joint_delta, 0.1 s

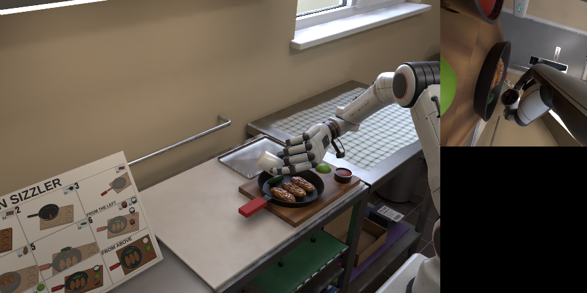R joints 35 48 84 -74 -128 16, 634 -91 108, 64 68 -36, -69 72 12, 30, tips 22 31 176, 22 102 178, 9 64 89, -15 61 80, -31 60 72. Torso joints 529. Base. Camera -54 759 798, 64 -58 -50, -67 -75 0

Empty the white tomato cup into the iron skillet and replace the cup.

R507501505500498456485t502531492i504470492m500500500r500501500l501499500 B500500500
